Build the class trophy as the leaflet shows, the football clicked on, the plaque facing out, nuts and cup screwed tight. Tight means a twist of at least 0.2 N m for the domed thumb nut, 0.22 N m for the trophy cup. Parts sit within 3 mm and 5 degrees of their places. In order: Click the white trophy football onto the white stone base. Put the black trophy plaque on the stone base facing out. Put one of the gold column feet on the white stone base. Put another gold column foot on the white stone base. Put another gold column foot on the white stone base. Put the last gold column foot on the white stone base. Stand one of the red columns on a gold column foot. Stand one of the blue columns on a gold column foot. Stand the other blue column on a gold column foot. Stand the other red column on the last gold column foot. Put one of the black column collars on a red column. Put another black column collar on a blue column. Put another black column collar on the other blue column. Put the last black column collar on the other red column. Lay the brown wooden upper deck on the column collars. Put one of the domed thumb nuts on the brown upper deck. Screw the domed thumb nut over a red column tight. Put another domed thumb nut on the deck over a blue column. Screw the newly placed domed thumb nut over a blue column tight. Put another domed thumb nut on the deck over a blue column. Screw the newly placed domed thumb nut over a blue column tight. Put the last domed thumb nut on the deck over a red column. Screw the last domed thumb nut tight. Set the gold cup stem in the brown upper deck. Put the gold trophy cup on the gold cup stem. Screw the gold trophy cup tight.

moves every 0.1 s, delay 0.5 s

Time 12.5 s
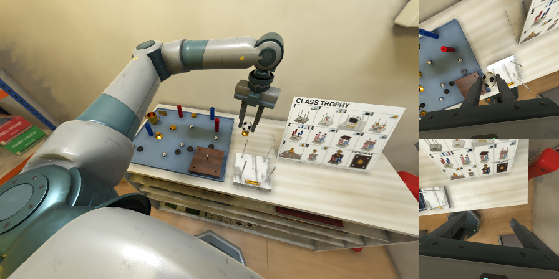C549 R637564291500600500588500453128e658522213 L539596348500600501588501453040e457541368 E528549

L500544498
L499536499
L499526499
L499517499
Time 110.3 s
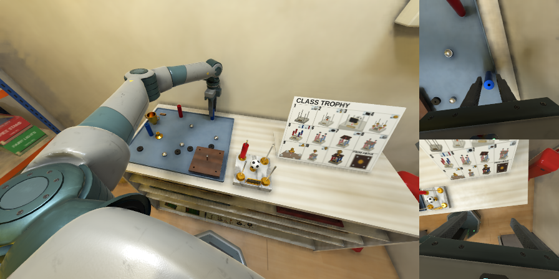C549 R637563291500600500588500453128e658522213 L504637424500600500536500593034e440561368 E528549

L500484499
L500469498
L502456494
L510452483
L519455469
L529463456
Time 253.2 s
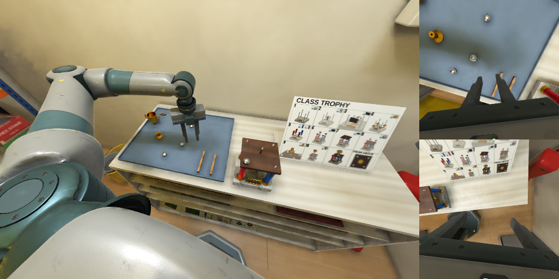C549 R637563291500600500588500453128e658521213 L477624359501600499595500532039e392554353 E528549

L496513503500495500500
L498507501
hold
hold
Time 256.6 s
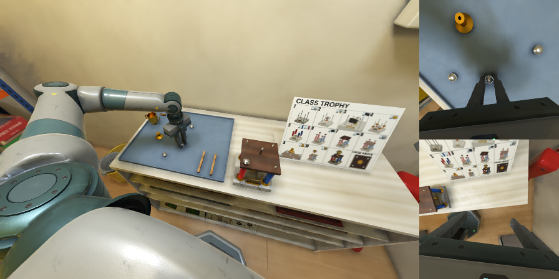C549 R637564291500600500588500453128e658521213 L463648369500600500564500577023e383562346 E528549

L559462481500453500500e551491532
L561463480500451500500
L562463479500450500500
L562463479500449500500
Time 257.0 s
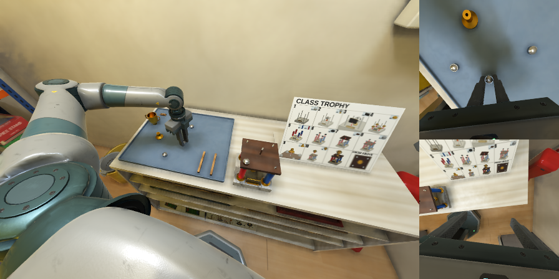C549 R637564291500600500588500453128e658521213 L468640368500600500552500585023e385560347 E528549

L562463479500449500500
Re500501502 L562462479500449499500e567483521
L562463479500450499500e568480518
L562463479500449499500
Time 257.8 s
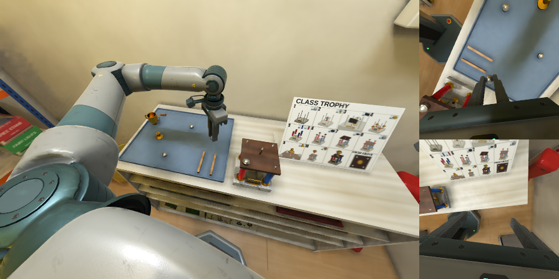C549 R637564291500600500588500453128e658521212 L506617356500600500450500587023e419554365 E528549

L568490477500444499500
L566493478501446499500e570488490
L560494480501450499500
L553494482501456499500
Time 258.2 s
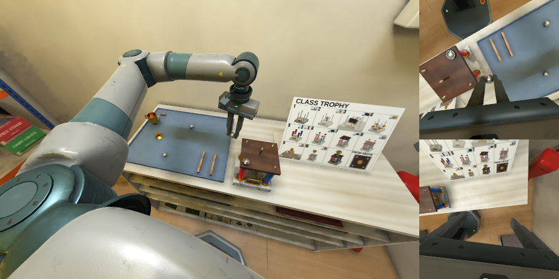C549 R637564291500600500588500453128e658521213 L527606349500600500411500546023e442547369 E528549

L543495485500463499500
L534496488500471499500
L524497492500479499500
L516498494500486499500
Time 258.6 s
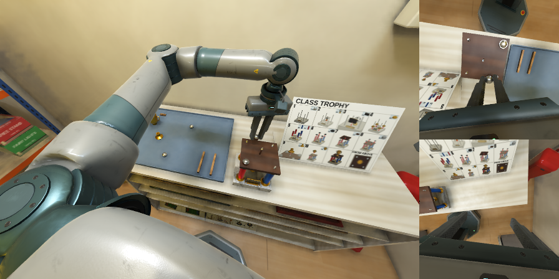C549 R637564291500600500588500453128e657521212 L549603342499600500401499487023e465543367 E528549

L508498497
hold
hold
L499499499
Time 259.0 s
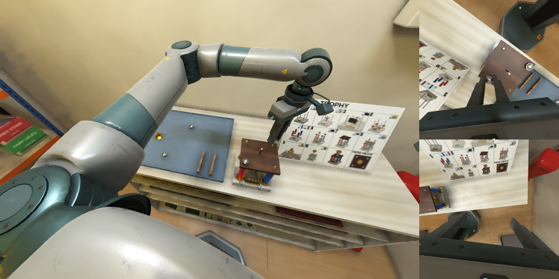C549 R637564291500600500588500453128e657521213 L563602338499600500414500449023e481540364 E528549

hold
hold
hold
hold
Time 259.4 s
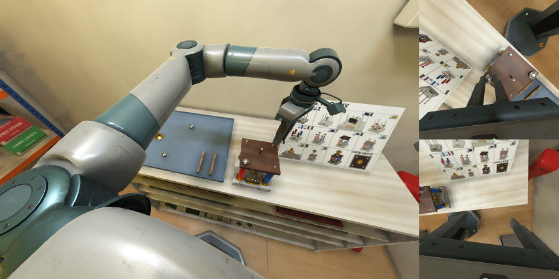C549 R637564291500600500588500453128e657521213 L566601337500600500419500441023e485540362 E528549

L497499500
hold
hold
hold
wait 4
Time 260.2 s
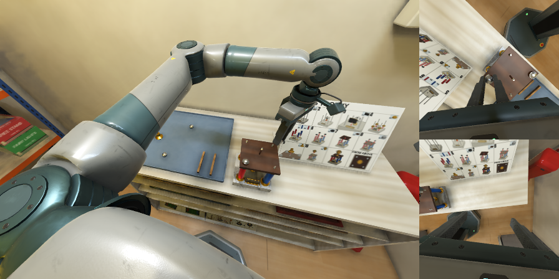C549 R637564291500600500588500453128e657521213 L566601337500600500419500441023e484540362 E528549

L496504503
L494510506
L493514507
L494516506
L496515504
L498514502
L499512500
L499510500
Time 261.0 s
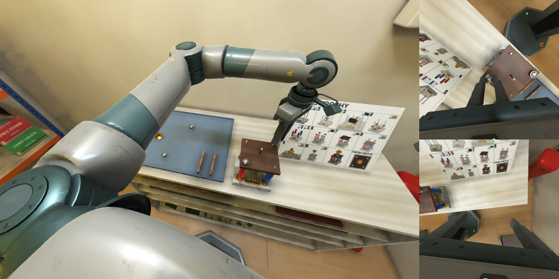C549 R637564291500600500588500453128e657521213 L565603338500600500419500441023e484541363 E528549

L498507500
hold
hold
L499501500500523500500
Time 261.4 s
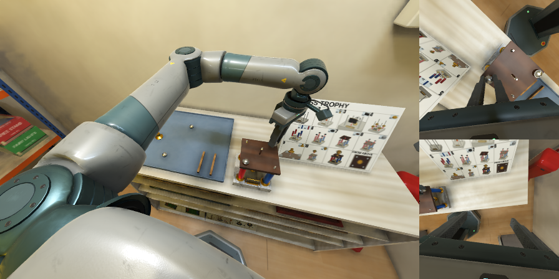C549 R637564291500600500588500453128e657521213 L564608340500600500419500441023e482544363 E528549

L499501500500546500500
L500501500501565500500
L500501500501573500500
L500501499500576500500
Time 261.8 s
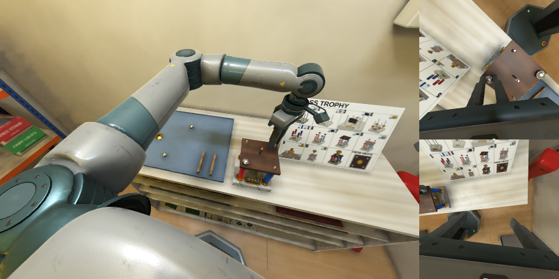C549 R637564291500600500588500453128e657521213 L564610340500600500419500441023e482546364 E528549

L500501499500576500500
L499501499500576500500
L499501499500577500500
L499501499500577500500
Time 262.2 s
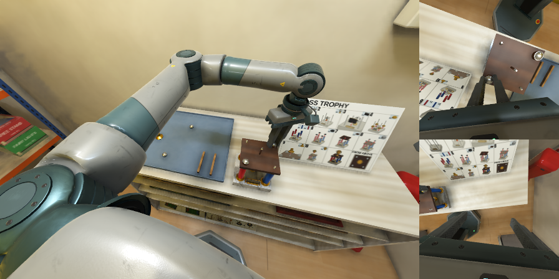C549 R637564291500600500588500453128e657521213 L564611340500600500401500485023e483546364 E528549

L499501499500577500500
L499501499500577500500
L499501499500577500500
L499501499500577500500
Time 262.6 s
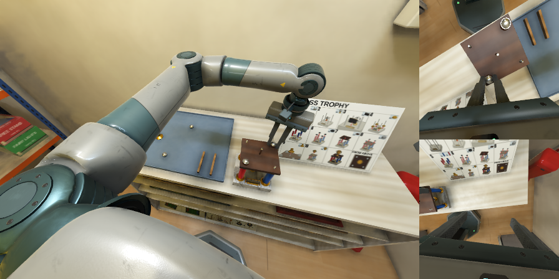C549 R637564291500600500588500453128e657521213 L564611340500600500423500563023e483547363 E528549

L498501499500577500500
L498501499500577500500
L498501499500577500500
L498501499500577500500
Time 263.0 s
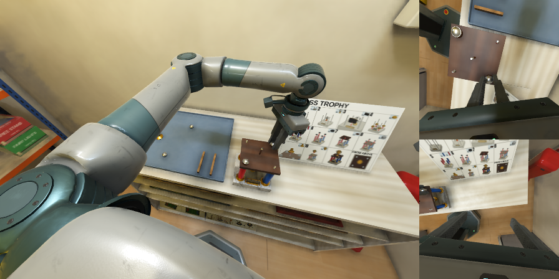C549 R637564291500600500588500453128e657521213 L565611339500600500496500600023e483548363 E528549

L498501499500577500500e500501500
L498501500500577500500
L498501500500577500500
L498501500500576500500
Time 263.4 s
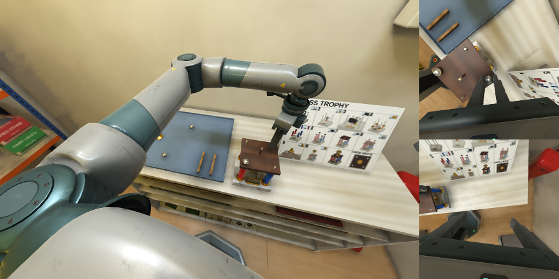C549 R637564291500600500588500453128e657521213 L564611339500600500572500569023e483549364 E528549

L498501500500576500500
L498501500500577500500
L498501500500577500500
L498501500501577500500
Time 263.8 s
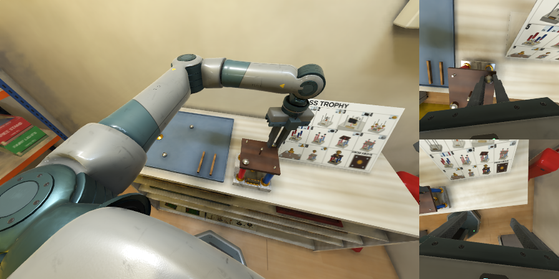C549 R637564291500600500588500453128e657522213 L564611339500600500600500491023e483549364 E528549

L499501500501573500500
L499501500500553500500
L499501500500531500500
hold
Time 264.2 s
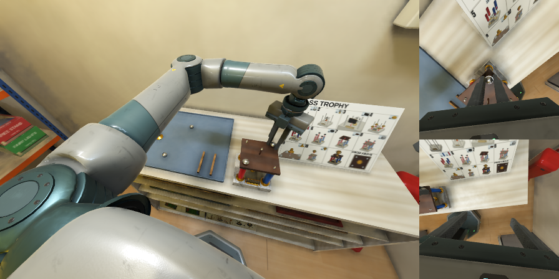C549 R637565291500600500588500453128e657522213 L564611339500600500560500420023e483549364 E528549

hold
hold
hold
hold
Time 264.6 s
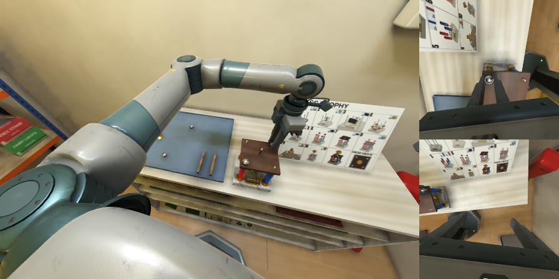C549 R637565291500600500588500453128e657522213 L564611339500600500492500400023e483550364 E528549

L499499500
hold
hold
hold
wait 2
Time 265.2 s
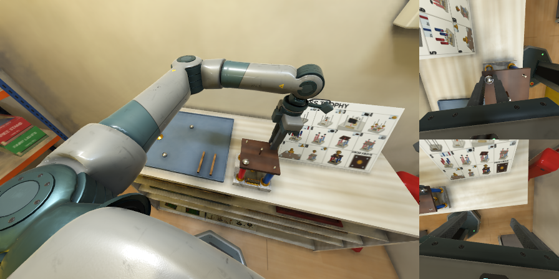C549 R637565291500600500588500453128e657522213 L564611339500600500485500401023e483550364 E528549

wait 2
L499500500500477500515
L499500500500454500511
L499500499500436500500
L499499499500429500500
L499499499500427500500
L499498499500426499500
L499498499500426499500
L499498499500426500500
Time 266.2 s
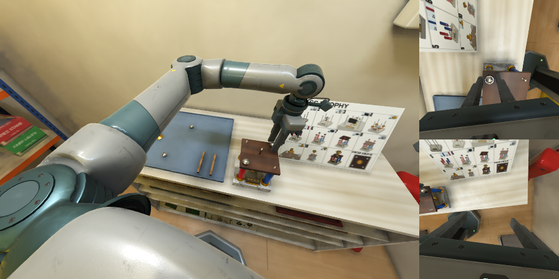C549 R637565291500600500588500453128e657522213 L564611340500600500505500400037e483550364 E528549

L499499499500426500500
L499499499500426500500
L499499500500426500500
L499499500500426500500
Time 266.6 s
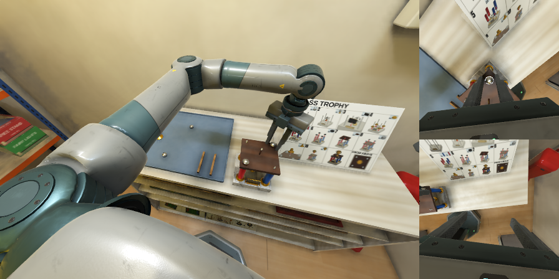C549 R637565291500600500588500453128e657522213 L564611339500600500575500433034e483550363 E528549

L498499500500426499500
L498499499500426499500
L498499499500426499500
L499499499500426500500
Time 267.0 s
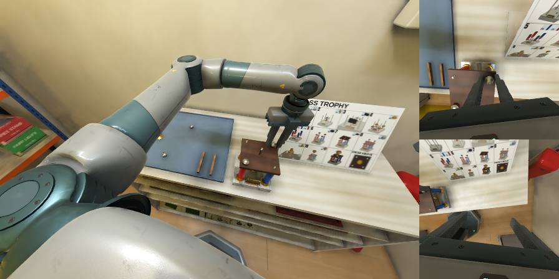C549 R637565291500600500588500453128e657522213 L564611339500600500600500509034e483550363 E528549

L499499500500426500500
L499499500500426500500e503498499
L499499500500426500500
L498499499500426500500
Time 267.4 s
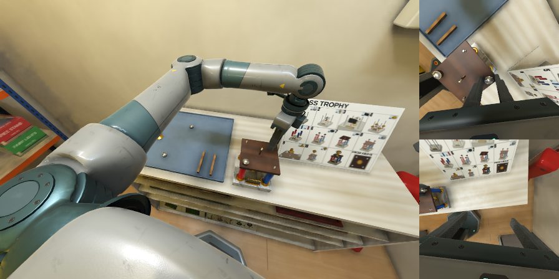C549 R637565291500600500588500453128e657522213 L564611339500600500561500579034e483550363 E528549

L498499499500426500500
L499499499500426500500
L499499500500426500500
L499499500501426500500
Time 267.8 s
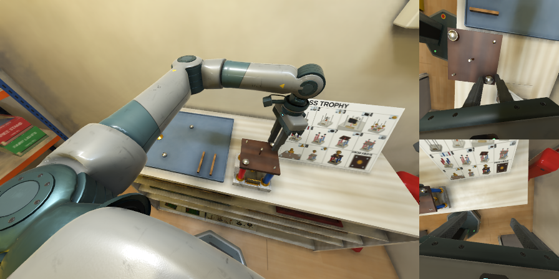C549 R637565291500600500588500453128e657522213 L564611339500600500473500596034e483549363 E528549

L499499500501426500500
L498499499501426500500
L498499499500426499500e500498500
L498499499500430499500
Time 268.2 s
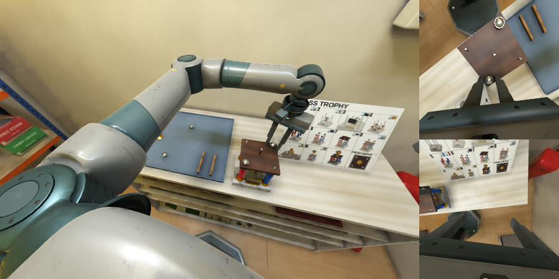C549 R637565291500600500588500453128e657522213 L564611339500600500416500555034e483549363 E528549

L499499500500449499500
L499500500500471500500
hold
L498499499500500500466
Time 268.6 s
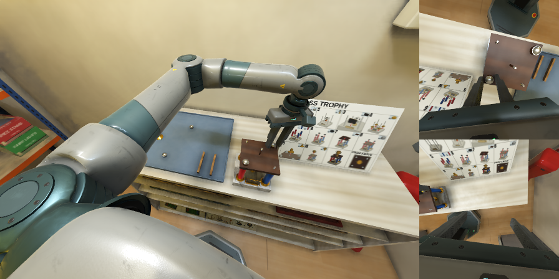C549 R637565291500600500588500453128e657522213 L564611339500600500403500476034e483549363 E528549

L498499499500522500500
L498499499500545500500
L498499500500562500500
L499499500500570500500
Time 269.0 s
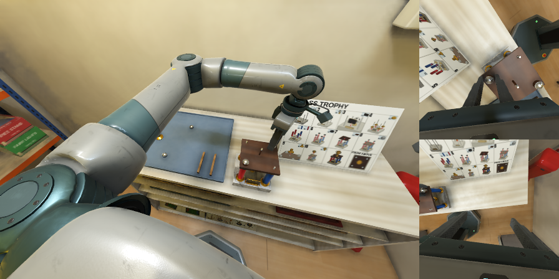C549 R637565291500600500588500453128e657522213 L564611339500600500435501424034e483549364 E528549

L499499500500572500500
L499499500500573500500
L499499500500574500500
L499499500500574500500
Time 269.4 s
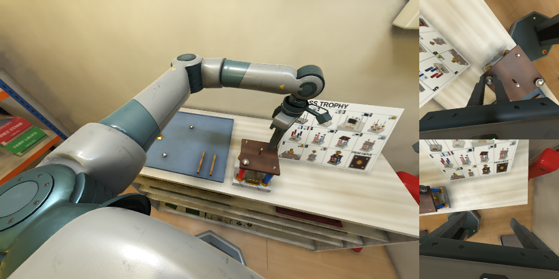C549 R637565291500600500588500453128e657522213 L564611339500600500423500436023e483549363 E528549

L499499500500574500500
L499499500500574500500
L499499500501574500500
L499499500501574500500
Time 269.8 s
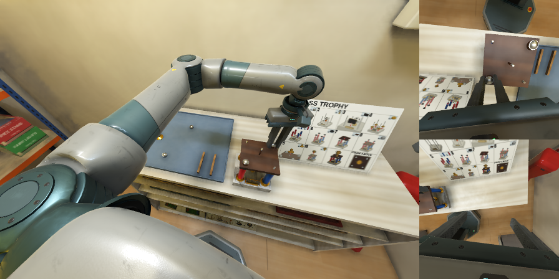C549 R637565291500600500588500453128e657522213 L564612339500600500400500508023e483549364 E528549

L499499500500574500500
L499499500500575500500
L499499500500575500500
L499499500500574500500
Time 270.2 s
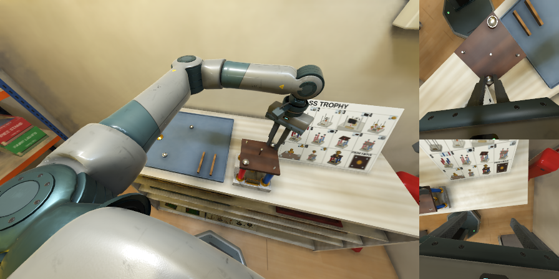C549 R637565291500600500588500453128e657522213 L564612339500600500438500579023e483550364 E528549

L499499500500574500500
L499499499500574500500
L499499499500574500500
L499499499500574500500
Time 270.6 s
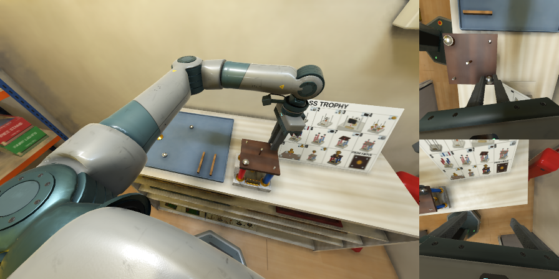C549 R637565291500600500588500453128e657522213 L564612339500600500516500599023e483550364 E528549

L499499499500574500500
L499499499500574500500
L499499499500574500500
L499499499500574500500
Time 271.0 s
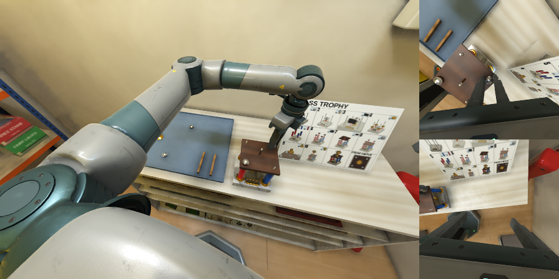C549 R637565291500600500588500453128e657522213 L564612339500600500583500556023e483550363 E528549

L499499499500575500500
L499499499500575500500
L498499499500574500500
L498499500500570500500
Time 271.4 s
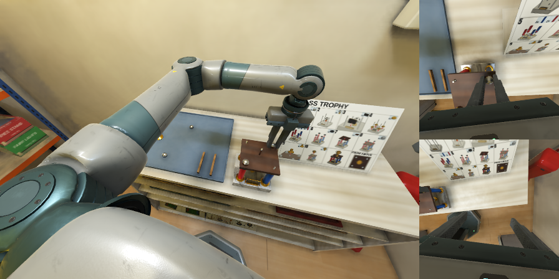C549 R637565291500600500588500453128e657522212 L564612339500600500597500477023e483551363 E528549

L498499500500551500500
L498499500500529500500
L498499500500512500500
hold
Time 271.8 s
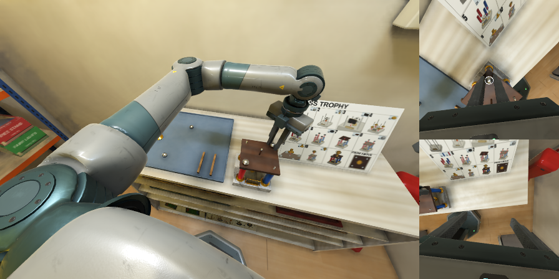C549 R637565291500600500588500453128e657522212 L564612339500600500549500413023e483551363 E528549

hold
hold
hold
L499499500500477500515
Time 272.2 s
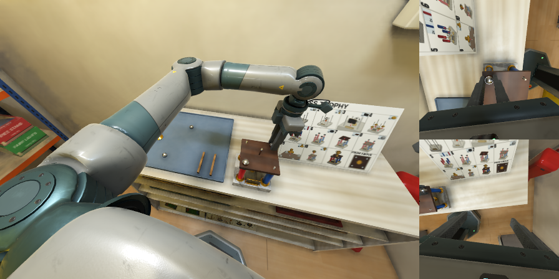C549 R637565291500600500588500453128e657522212 L564612339500600500489500401023e483551363 E528549

L499499500500454500511
L499499499500436500500
L499499499500430500500e502498500
L499499499500427500500
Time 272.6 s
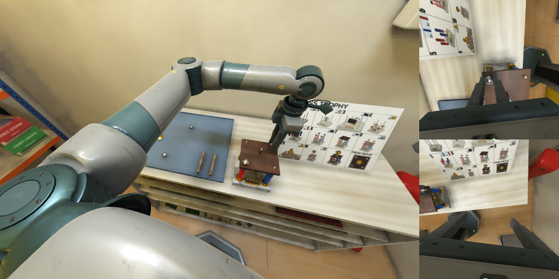C549 R637565291500600500588500453128e657522213 L564612339500600500486500401023e483551364 E528549

L498499499500426499500
L498499499500426499500
L498498499500426499500
L499498500500426500500
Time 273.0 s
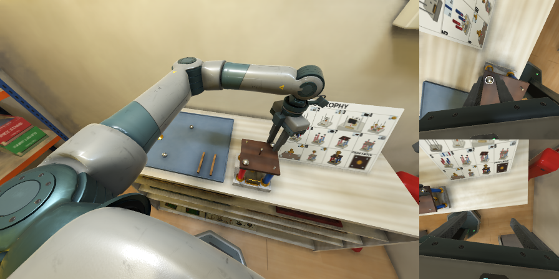C549 R637565291500600500588500453128e657522212 L564612339500600500533500406034e483551363 E528549

L499499500500426500500
L499499499500426500500
L499499499500426499500
Re499500502 L499499499500426499500e500498500
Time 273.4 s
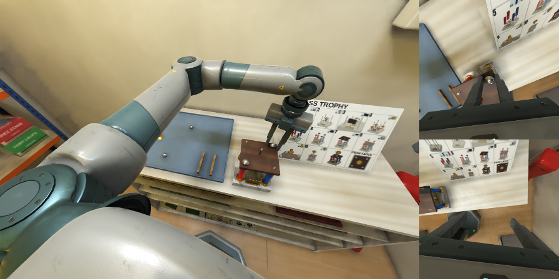C549 R637565291500600500588500453128e657522213 L564612339500600501591500459034e483550363 E528549

L498499500500426499500
L498499500500426499500
L499499499500426499500
L499499499500426500500
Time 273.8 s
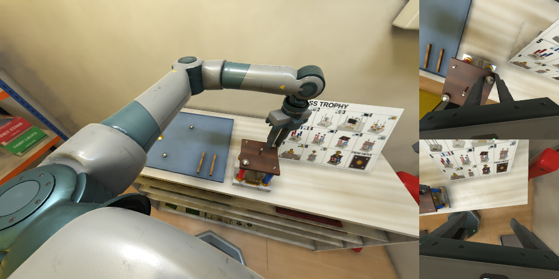C549 R637565291500600500588500453128e657522212 L564612339500600500592500539034e483550363 E528549

L499499499500426500500
L499499500500426500500
L498499500500426499500
L498499500500426499500
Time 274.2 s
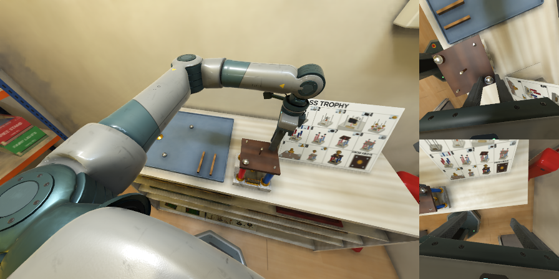C549 R637564291500600500588500453128e657521212 L564611339500600500534500594034e483549363 E528549

L498499500500426500500
L499499499500426500500
L499499499500426500500
L499499499500426500500
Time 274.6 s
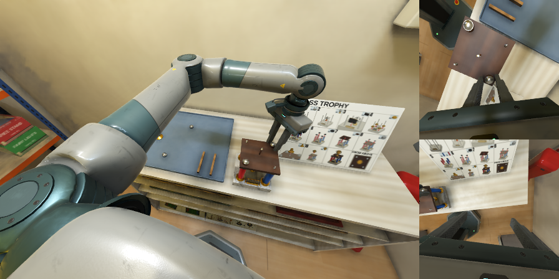C549 R637564291500600500588500453128e657521212 L564611339500600500454500589034e483549363 E528549

L499499500500426500500
L498499500500426500500
L498499500500430500500
L498499499500449500500
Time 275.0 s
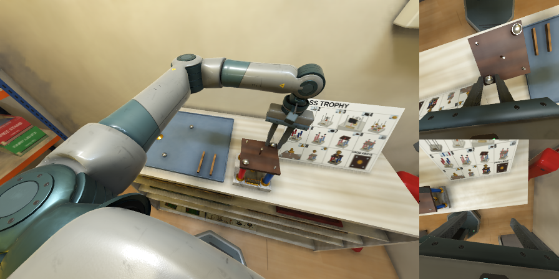C549 R637564291500600500588500453128e657521212 L564611339500600500404500527034e483549363 E528549

L499499499500471500500
hold
L499499500500500500466
L498500500500522500500
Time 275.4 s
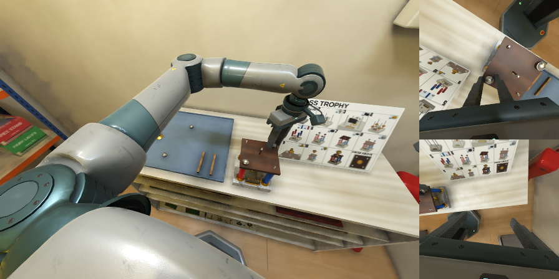C549 R637564291500600500588500453128e657521212 L564611339500600500415500448034e483549363 E528549

L498500500500544500500
L499500500500562500500
L499500500500570500500
L499500500500573500500e500500500
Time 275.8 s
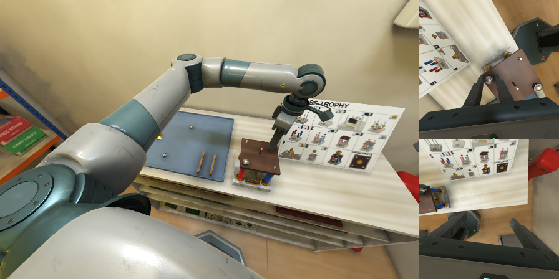C549 R637564291500600500588500453128e657521212 L564611339500600500437500422034e483548363 E528549

L499500500500574500500
L499500500500574500500
L499500500500574500500
L499500500500574500500
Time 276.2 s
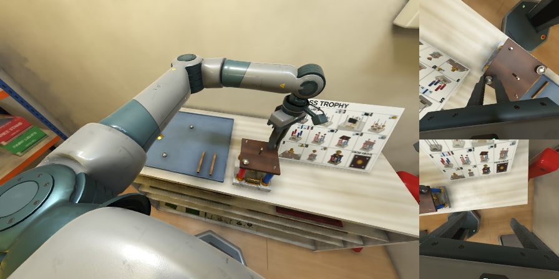C549 R637564291500600500588500453128e657521213 L564611339500600500409500459024e483549364 E528549

L499500500500574500500
L499500500500574500500
L499500500500574500500
L499500500500574500500
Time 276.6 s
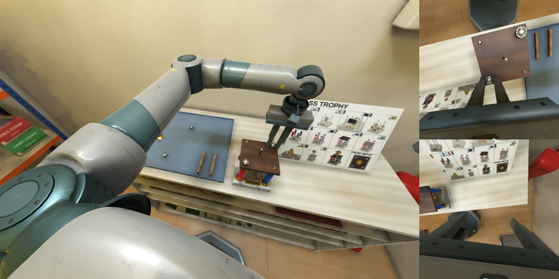C549 R637565291500600500588500453128e657521213 L564612339500600500408500539024e483549364 E528549

L499500500500574500500
L499500500500574500500
L499500500500574500500
L499500500500574500500
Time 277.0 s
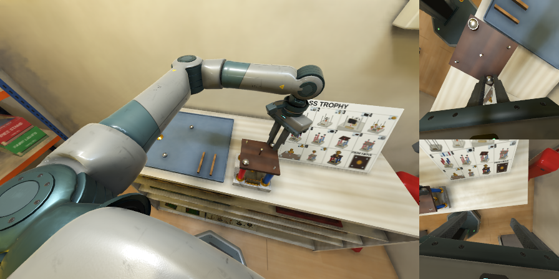C549 R637565291500600500588500453128e657521212 L564612339500600500465500594024e483550364 E528549

L499500499500574500500
L499500499500574500500
L499500499500574500500
L499500499500574500500
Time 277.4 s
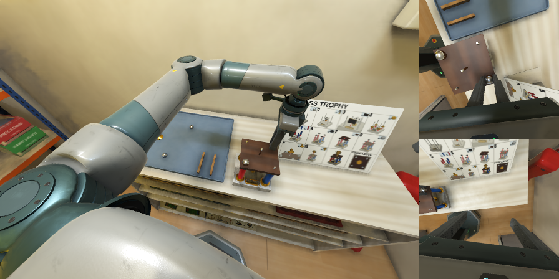C549 R637565291500600500588500453128e657521212 L564612339500600500545500589024e483550364 E528549

L499500499500574500500
L499500499500575500500
L499500499500575500500
L499500499500574500500
